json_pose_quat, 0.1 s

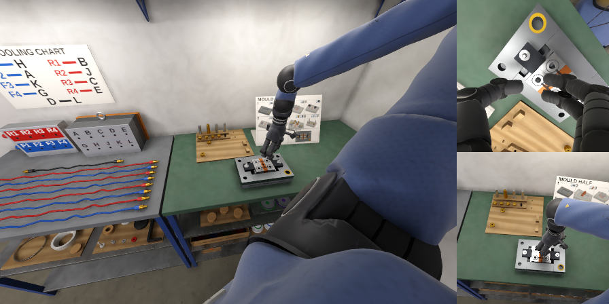R 382 -621 106, 0 0 -100, -9 100 0, 29, tips 0 -27 158, 15 25 160, -15 25 160. Base. Head -44 40. Camera 112 -66 609, 55 -52 -65, -69 -72 0
{"arm": {"position": [0.382, -0.621, 0.106], "rotation": [0.001, -0.047, 0.999, 0.002], "gripper": 0.029, "thumb": [0.000, -0.027, 0.158], "index": [0.015, 0.025, 0.160], "middle": [-0.015, 0.025, 0.160]}, "base": [0.000, 0.000, 0.000], "head": [-0.761, 0.699]}

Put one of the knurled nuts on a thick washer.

{"arm": {"position": [0.426, -0.595, 0.106], "rotation": [0.002, -0.126, 0.992, 0.004], "gripper": 0.031, "index": [0.015, 0.026, 0.160], "middle": [-0.015, 0.026, 0.160]}, "head": [-0.760, 0.699]}
